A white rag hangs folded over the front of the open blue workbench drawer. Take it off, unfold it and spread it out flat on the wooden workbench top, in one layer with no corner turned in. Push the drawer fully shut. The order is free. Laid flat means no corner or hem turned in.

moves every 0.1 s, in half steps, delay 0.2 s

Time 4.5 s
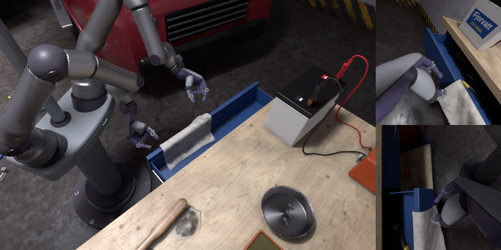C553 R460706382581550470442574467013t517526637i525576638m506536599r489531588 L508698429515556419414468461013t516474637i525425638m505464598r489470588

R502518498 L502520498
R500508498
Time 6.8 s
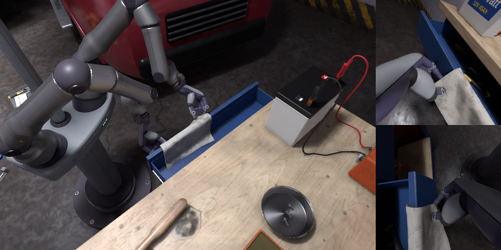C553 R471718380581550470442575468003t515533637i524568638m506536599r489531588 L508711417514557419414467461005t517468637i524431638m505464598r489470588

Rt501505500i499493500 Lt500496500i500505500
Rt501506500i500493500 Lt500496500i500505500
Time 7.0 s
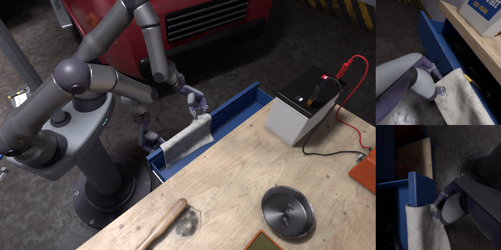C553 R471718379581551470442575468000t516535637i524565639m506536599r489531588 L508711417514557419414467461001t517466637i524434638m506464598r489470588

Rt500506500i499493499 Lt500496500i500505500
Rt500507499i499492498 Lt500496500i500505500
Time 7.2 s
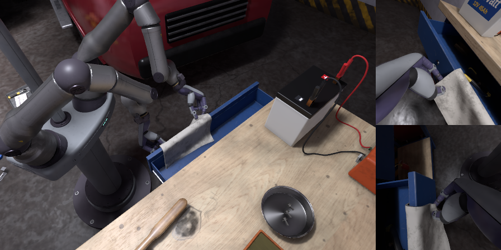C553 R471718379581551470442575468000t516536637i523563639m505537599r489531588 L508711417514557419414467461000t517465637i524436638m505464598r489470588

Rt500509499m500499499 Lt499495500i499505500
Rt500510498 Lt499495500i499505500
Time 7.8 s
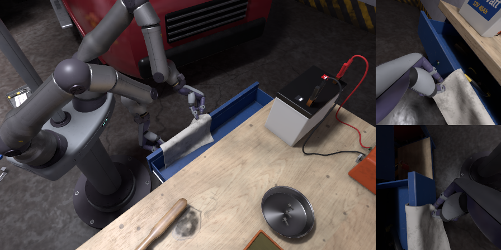C553 R471718379581551470442575468000t516538638i523556638m505538600r489531588 L508711417514557419414467461000t517462638i523444639m506463599r489470588

Rm500498495r500499495 Lt500491497i500506498m500501498r500500499
Rm500498495r500499495 Lt500485495i499513495m500502495r500501496
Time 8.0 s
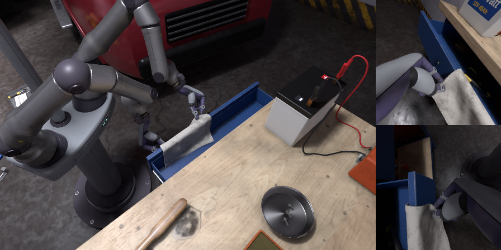C553 R471718379581551470442575468000t516538638i523556638m505538599r489530587 L508711417514557419414467461000t517461638i523444638m506463600r489470588

Rm500498495r500499495 Lt501479492i498518492r500502495
Rm500498495r500499495 Li498518492m500502495r500501495
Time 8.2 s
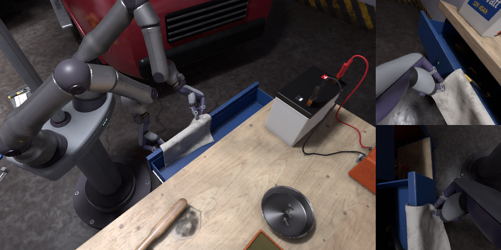C553 R471718379581551470442575468000t516538638i523555638m506537598r489530583 L508711417514557419414467461000t517461638i523444638m505463599r489470588

Rm500498495r500499495 Lm500502495r500501495
Rm500498495r500499495 Lm500502495r500501495
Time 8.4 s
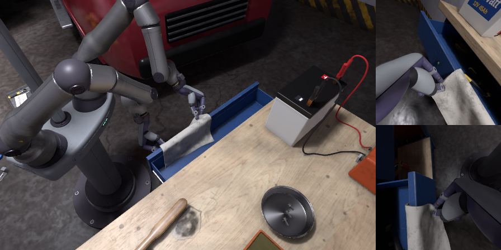C553 R471718379581551470442575468000t516538638i523555638m505537596r489529580 L508711417514557419414467461000t517461638i523445638m506463598r489470585

Rm500498495r500499495 Lm500502495r500501495
Rm500498495r500500495 Lm500502495r500501495
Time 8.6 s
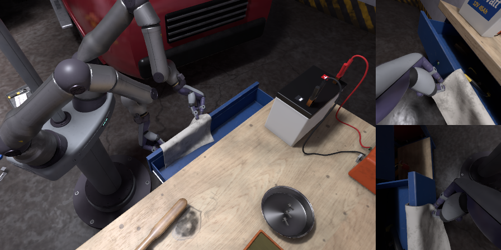C553 R471718379581551470442575468000t516538638i523555638m506537595r489528576 L508711417514557419414467461000t517461638i523445638m506463597r489471581

Rm500498495 Lm500502495r500501495
R502500498m500498495 Lm500502495r500501495
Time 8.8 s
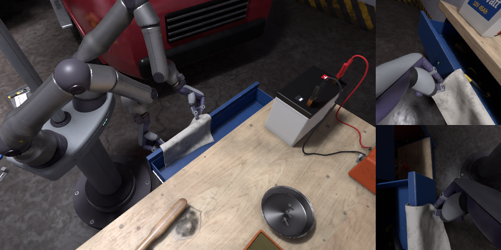C553 R471718379581551470442575468000t516538638i523555638m505536593r489528573 L508711417514557419414467461000t517461638i523445638m505464596r489472578

Rm500498495 Lm500502495r500500495
R502500496m500498495 Lm500502495
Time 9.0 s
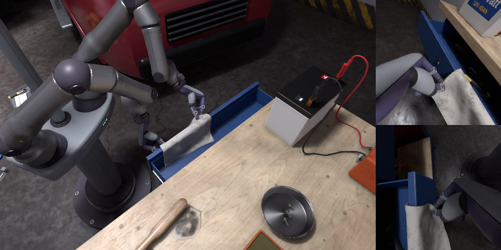C553 R471718379581551470442575468000t516538638i523555638m505535592r489528571 L508711417514557419414467461000t517461638i523445638m505464594r489473575

Rm500498495 Lm500502495r500499497
R502500496m500499495 Lm500502495
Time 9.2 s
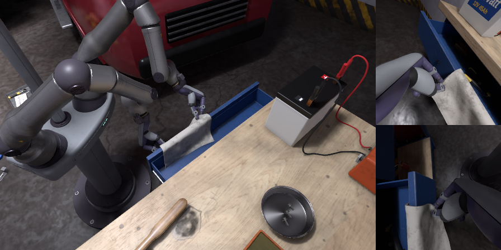C553 R471718379581551470442575468000t516538638i523555638m506535591r489528571 L508711417514557419414467461000t517461638i523445638m506465593r489473572

R504500497m500499495 Lm500502495
Rm500499495 Lm500502495
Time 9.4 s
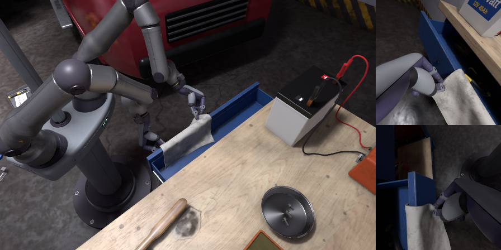C553 R471718379581551470442575468000t516538638i523555638m506534590r489528571 L508711417514557419414467461000t517461638i523445638m505465592r489472571

Rt502521493m500499495 Lm500501495
Rm500499495 Lm500501495
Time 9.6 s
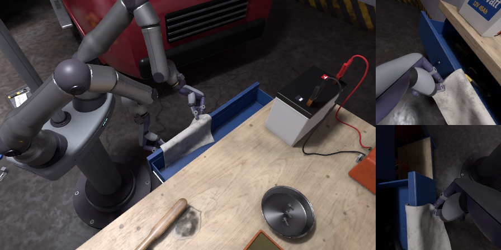C553 R471718379581551470442575468000t516538638i523555638m505534587r489528571 L508711417514557419414467461000t517461638i523445638m505466591r489472570

Rm500499495 Lm500501495
Rm500499495 Lm500501495
R500494498m500499496 L500496498m500501495
R498462504496498500500m500499496 L503478494498496498500m500501495
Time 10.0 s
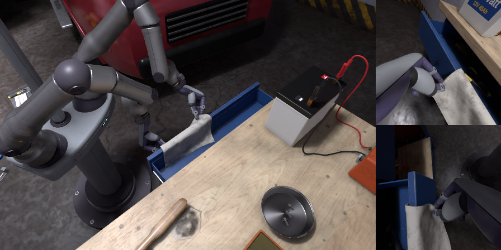C553 R471718379581551470442575468000t516538638i523555638m506533583r489528571 L508711417514557419414467461000t517461638i523445638m506466588r489472570

R495426507494494501500 L505458491499490496500m500501495
R495410507494494501500 L508444487499488496500m500501495
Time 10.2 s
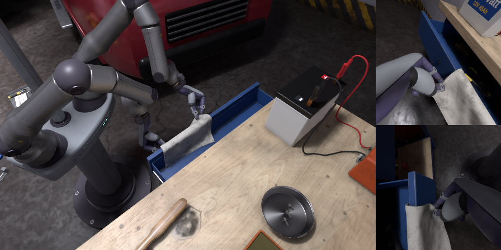C553 R471718379581551470442575468000t516538638i523555638m505533582r489528571 L508710417514557419414467461000t517461638i523445638m506467586r489472570

R498408502492494501500 L508436483497488494500m500501495
R500404500490492503500 L508426483497488494500
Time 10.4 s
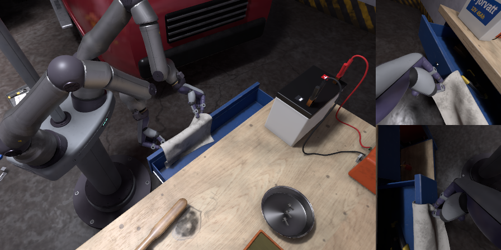C553 R471710380582550471442574465000t516538638i523555638m506533581r489528571 L509706416518556419415468458000t517461638i523445638m505467584r489472570

R503404494488492503500 L510420483497486492500
R508400487488490503500 L510408481497486492500
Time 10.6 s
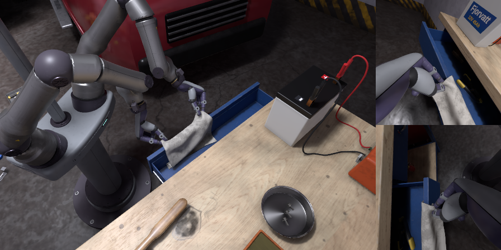C553 R470700380582550471443572462000t516538638i523555638m506532581r489528571 L510699415523555420416469455000t517461638i523445638m505467582r489472570

R513398479486490502500 L509400479497486492500
R516400472486490502500 L507396475497486492500
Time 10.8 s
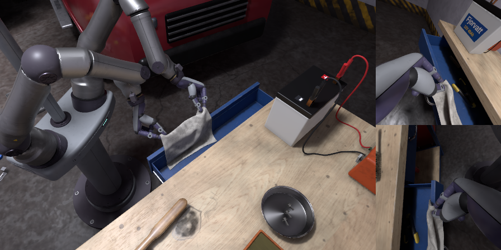C553 R471689380582549472443570457000t516538638i523555638m506532581r489528571 L511690413529554421418471451000t517460638i523445638m506468581r489472570

R518402468486490502500 L509396473495488489500
R519408462484488502500 L512402471495492489500
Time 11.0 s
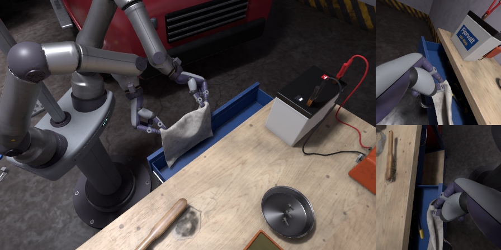C553 R472678377583549473444567451000t517538638i523555638m505532581r489528571 L512680411535552422420474447000t517460638i523445638m506468581r489472570

R519414462484488502500 L516412470497494490500
R521416458484488502500 L517416462495494489500
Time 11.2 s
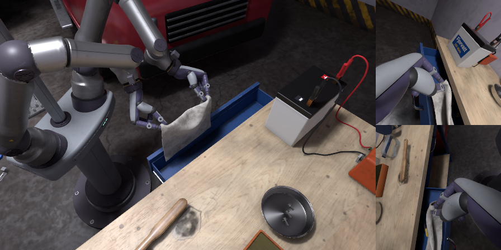C553 R474668374583549474446564446000t517538638i523555638m505532581r489528571 L514668408541549423422476443000t517460638i523445638m505468581r489472570

R522416452484488502500 L517416458496496487500
R525420447482488502500 L520420452496498487500
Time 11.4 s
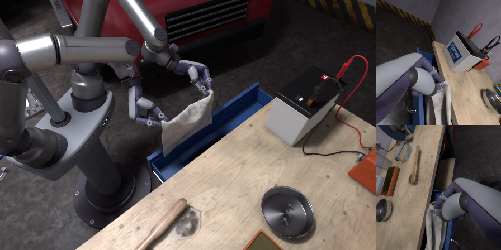C553 R475660371584549475447561441000t517538638i523555638m505532581r489528571 L515661405544547423422478442000t517460638i523445638m506468581r489472570

R527428443482488502500 L524430449496498487500
R534444440484488502500 L531446445496498487500
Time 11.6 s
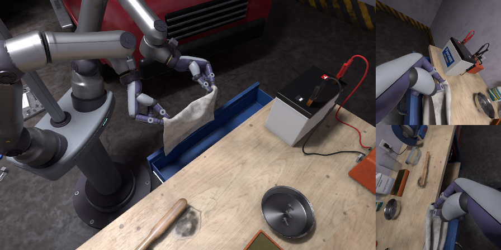C553 R478649365585548477450555433000t517538638i523555638m505532580r489528571 L517649400548543424422481440000t517460638i523445638m505468581r489472570

R540460436486488502500 L538462440495498489500
R555482430486490502500 L550482434495498491500
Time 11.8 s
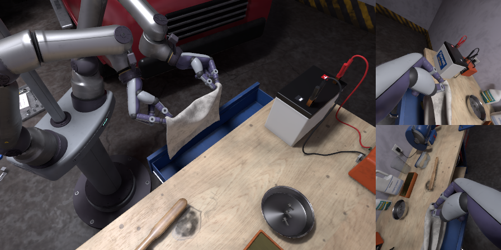C553 R481643361585548477452551429000t517538638i523555638m506532580r489528571 L519643396550541424422483440000t517460638i523445638m506468581r489472570

R566494423488490501500 L561494427495498491500
R572502420488492501500 L570502424495500491500
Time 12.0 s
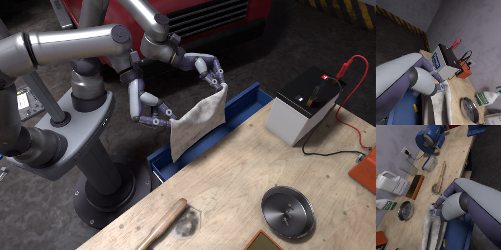C553 R486636352585547479456546423000t517538638i523555638m505532580r489528571 L524637388553537424422485439000t517460638i523445638m505468581r489472570

R570500420490492501500 L570502422497500492500
R574502420492494501500 L574504422497498492500
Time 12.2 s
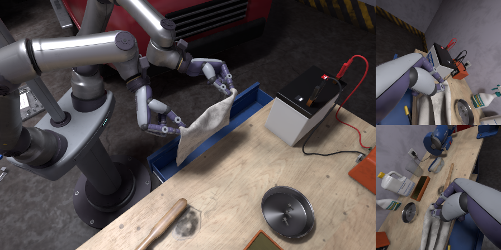C553 R493635344586547480458542419000t517538638i523555638m506532580r489528571 L531636380554534423422487439000t517460638i523444638m505468581r489472570

R577502419492494501500 L574502420497498494500
R579504419492494501500 L578504421497500494500
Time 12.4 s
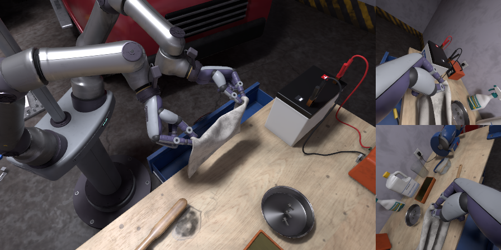C553 R499636337586547480460539417000t517538638i523555638m506532580r489528571 L536636373555532423422488439000t517460638i523444638m506468581r489472570

R574502420492494499500 L576504425497500494500
R569504428494494499500 L569504430497500494500
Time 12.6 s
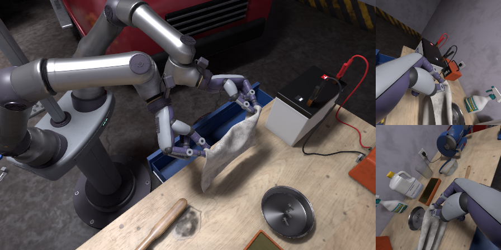C553 R507635328586547481461536415000t517538638i523555638m506532580r489528571 L544636364556531423422489439000t517460638i523444638m506468581r489472570

R560506439494496499500 L560504441
R532512468 L534510468
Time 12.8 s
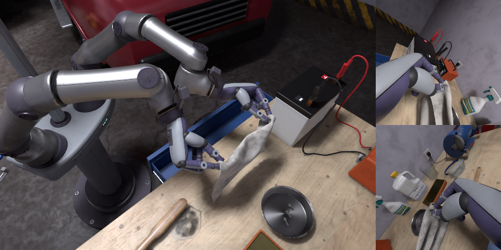C553 R517636317586548482463533413000t517538638i523555638m506532580r489528571 L554637354557529423421490439000t517460638i523444638m505468581r489472570

R500520504500498500500 L500520504500500502500
R467528538502500500500 L468528534501500506500
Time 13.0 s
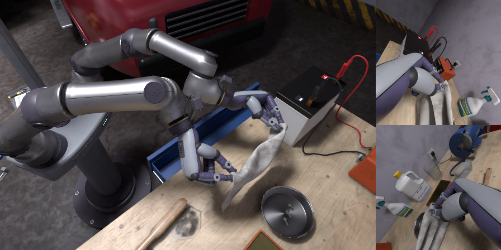C553 R524636310586548482465531412000t517538638i523555638m505532580r489528571 L561637347557528422421491439000t517460638i523444638m506468581r489472570

R447546558504502502500 L449546556504500513500
R437556567503502504500 L437552567506502515500
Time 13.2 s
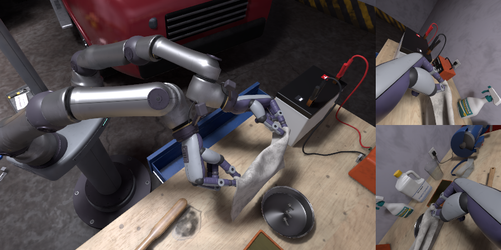C553 R524638310586548482465530411000t518538638i523555638m506532580r489528571 L561639347557528422421490439000t517460638i523444638m506468581r489472570

R440560563505504507500 L440558563506502519500
R442566561507504509500 L442566559507500521500
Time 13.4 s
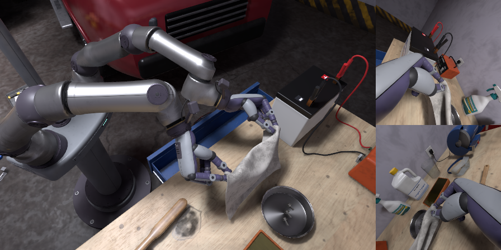C553 R518643317586548483464531412000t517538638i523555638m505532580r489528571 L556644352555531423422488439000t517460638i523444638m506468581r489472570

R445570558507504509500 L445570558509502523500
R449572556507504511500 L449572556511502526500
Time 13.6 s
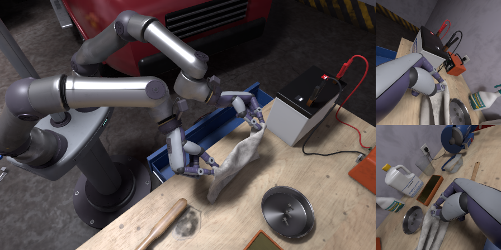C553 R512650323585550482463532413000t517538638i523555638m506532580r489528571 L549650359553536423422484439000t517460638i523445638m505468581r489472570

R449570556509504511500 L451570556511502528500
R454562549509504509500 L454562549509502525500
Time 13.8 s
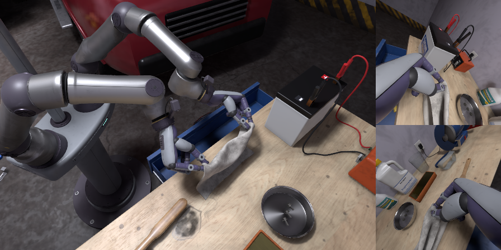C553 R505657330583553483461533414000t517538638i523555638m505532580r489528571 L543658366549542424423480439000t517460638i523445638m505468581r489472570

R458552543507504509500 L458552545509502523500
R463544542505504509500 L463544542509502521500
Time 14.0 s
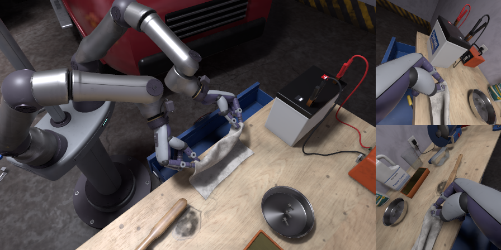C553 R501664334581556483459533415000t517538638i523555638m506532580r489528571 L538664371546548425425476439000t516460638i523445638m505468581r489472570

R465538538505502507500 L467538538508502519500
R468532534505502507500 L470532533506502517500
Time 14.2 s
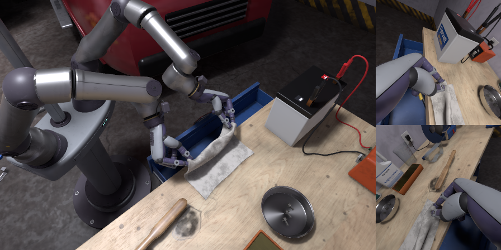C553 R495671341579559483456535417000t517538638i523555638m506532580r489528571 L532672377540555427427471438000t516460638i523445638m506468581r489472570

R472528531505502507500 L472528529506502517500
R484518518503502504500 L481516520
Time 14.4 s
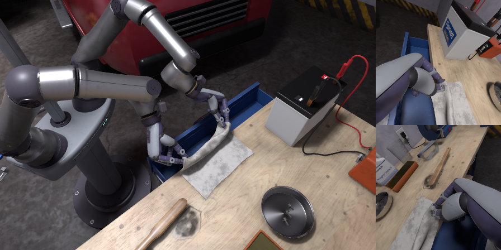C553 R491676345577561483455535418000t517538638i523555638m506532580r489528571 L528676381536560428429468438000t516460638i523445638m506468581r489472570

R493506507
hold
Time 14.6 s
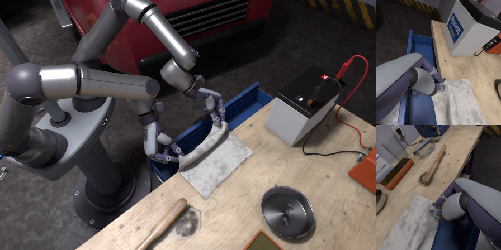C553 R488678347576563484453536419000t517538638i523555638m506532580r489528571 L526678384533562429430465437000t516460638i523445638m506468581r489472570

hold
hold
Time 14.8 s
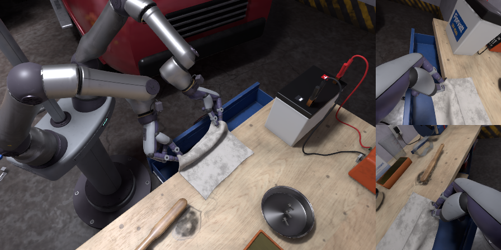C553 R487680349575564484452536420000t517538638i523555638m506532580r489528571 L524680386531564429431464437000t516460638i523445638m505468581r489472570

hold
hold
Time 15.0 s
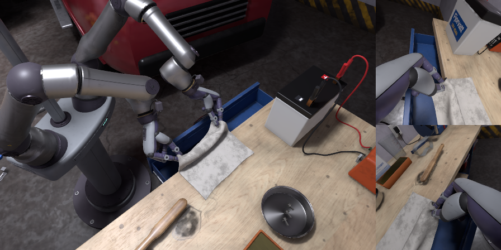C553 R487680349575564484452536420000t517538638i523555638m505532580r489528571 L524680386531564430431464437000t516460638i523445638m506468581r489472570

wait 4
R500502500
R500504500t501519494i499486494m500500502r500500503
Rt500508497i500498498m500501504r500501509
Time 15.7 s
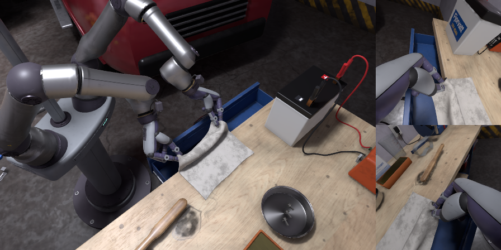C553 R487679349575564484452536420000t517538638i523555638m505532580r489528571 L524680386530564430431464437000t516460638i523445638m506468581r489472570

Rt499495499i501513500m500501509r500501510
Rt499486499i502519500m500503515r500502510
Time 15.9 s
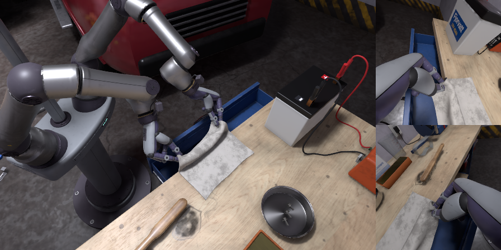C553 R487680349575564484452536420000t517538638i523555638m505532581r489528572 L524680386530564430431464437000t516460638i523445638m506468581r489472570

Rt500477499i503529498r500502509
Rt500482499i502521499r500502507
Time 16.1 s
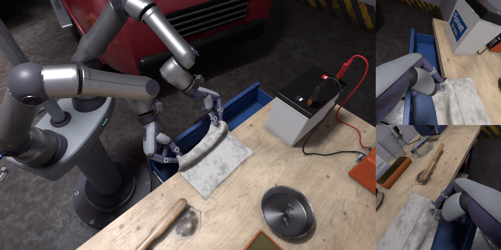C553 R487680349575564484452536420000t517538637i523561638m505533586r489529580 L524680386530564430431464437000t516460638i523445638m505468581r489472570

Rt500491500i501510500m500502504r500501505
hold
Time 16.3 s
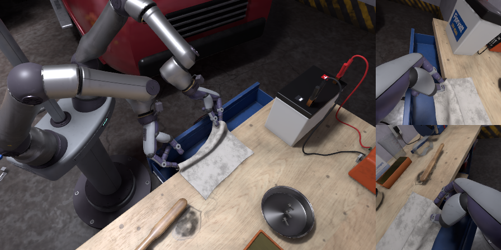C553 R487680349575564484452536420018t517523637i525579638m506535596r489530585 L524680386530564430431464437000t516460638i523445638m506468581r489472570

R500498500
R494488499i500499500
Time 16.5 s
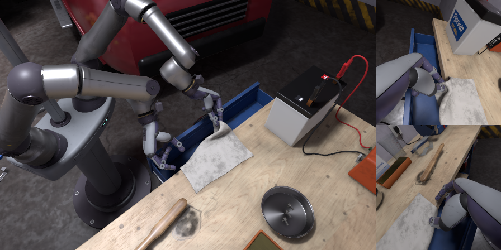C553 R487680349575564484452536420027t517518636i526585638m505536597r489531588 L524680386530564430431464437000t516460638i523445638m506468581r489472570

R490474497
R487464494
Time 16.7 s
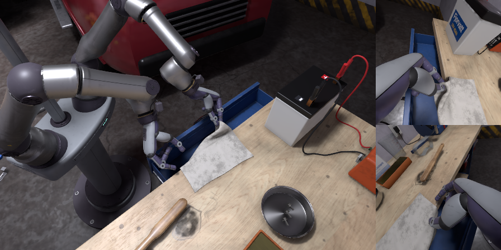C553 R487680349575564484452536420026t517518637i525584638m506537598r489531588 L524680386530564430431464437000t516460638i523445638m506468581r489472570

R491464495500498500500
R510480497496490501500
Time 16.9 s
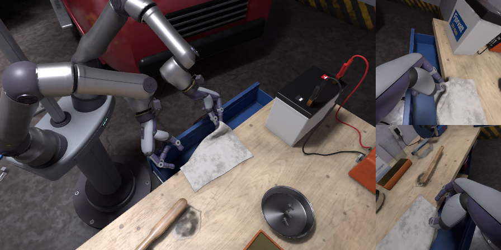C553 R486677349575564484452536420026t517518637i525584638m505537598r489531588 L524680386530564430431464437000t516460638i523445638m505468581r489472570

R534498498494480503500
R552510500489472505500
